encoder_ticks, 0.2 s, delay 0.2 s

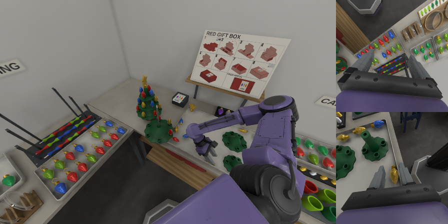R joints 112 69 29 123 -51 -114 59, 226 -383 65, -62 -33 -71, -47 89 0, 40. L joints 168 44 16 89 -10 -110 34, 475 401 424, 0 0 -100, 21 98 0, 94. Torso joints 752. Base. Head -28 46. Camera 121 -38 709, 61 -33 -72, -47 -88 0
3319,2838,2376,3446,1468,751,2720,40,3958,2548,2230,3056,1940,798,2434,94,752,0,0,2048,1731,2571

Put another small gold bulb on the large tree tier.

3294,2829,2384,3428,1458,782,2711,40,3957,2548,2231,3055,1940,798,2434,94,752,0,0,2048,1731,2570
